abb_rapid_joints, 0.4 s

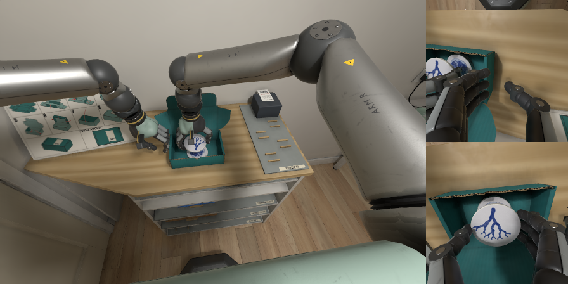R joints 105 6 -112 83 -70 12 79, 572 2 91, 8 0 -100, 3 100 1, 85, tips 0 -53 145, 23 43 147, 0 49 147, -23 43 147. L joints 109 34 -118 99 -58 16 65, 561 138 102, 3 -22 -98, 2 98 -22, 26, tips 0 23 145, 23 -21 147, 0 -21 147, -23 -21 147. Torso joints 727. Base. Head -8 50. Camera 133 -8 609, 63 -9 -77, -14 -99 0
T_ROB_R: MoveAbsJ [104.8,6.0,-112.5,83.1,-69.5,12.2,79.1], vmax, fine, tool0;
T_ROB_R: g_MoveTo 84.6;
T_ROB_R: Set_thumb [0.0,-53.3,145.0];
T_ROB_R: Set_index [23.0,43.3,146.8];
T_ROB_R: Set_middle [0.0,49.0,146.8];
T_ROB_R: Set_ring [-23.0,43.0,146.6];
T_ROB_L: MoveAbsJ [109.5,34.2,-118.0,99.4,-58.3,16.4,65.5], vmax, fine, tool0;
T_ROB_L: g_MoveTo 26.1;
T_ROB_L: Set_thumb [0.0,22.6,144.9];
T_ROB_L: Set_index [23.0,-21.0,146.6];
T_ROB_L: Set_middle [0.0,-21.2,146.5];
T_ROB_L: Set_ring [-23.0,-20.6,146.7];
Set_torso [727.0];
Set_base [0.0,0.0,0.0];
Set_head [-8.1,49.9];

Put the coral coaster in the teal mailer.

T_ROB_R: MoveAbsJ [100.0,4.9,-115.5,79.8,-65.7,10.7,77.6], vmax, fine, tool0;
T_ROB_R: g_MoveTo 70.0;
T_ROB_R: Set_thumb [0.0,-39.0,145.2];
T_ROB_R: Set_index [23.0,36.6,146.5];
T_ROB_R: Set_middle [0.0,38.8,146.7];
T_ROB_R: Set_ring [-23.0,32.9,146.5];
T_ROB_L: MoveAbsJ [109.3,34.3,-118.1,99.4,-58.2,16.3,65.4], vmax, fine, tool0;
T_ROB_L: g_MoveTo 26.4;
T_ROB_L: Set_thumb [0.0,22.4,145.3];
T_ROB_L: Set_index [23.0,-20.9,147.1];
T_ROB_L: Set_middle [0.0,-20.9,147.1];
T_ROB_L: Set_ring [-23.0,-20.8,146.8];
Set_torso [728.3];
Set_head [-8.0,49.9];
